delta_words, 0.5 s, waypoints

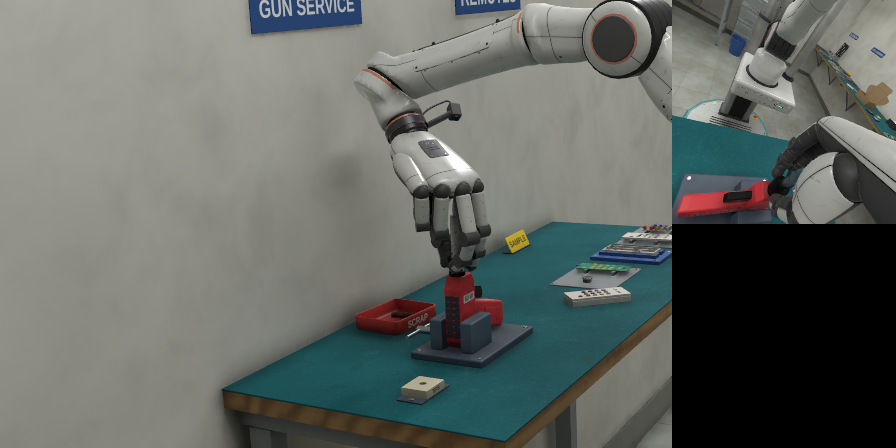R 153 373 1552, 1 100 0, 46 0 -89, 19, tips 20 46 176, 34 87 177, 8 85 177, -14 61 80, -31 59 72. Base. Camera 1305, -1 20 98, 100 7 0

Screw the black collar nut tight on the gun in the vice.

R right 1 up 1 ccw 24 open 10t500494500i500506500m500507500r500499502l500499502 B499500500
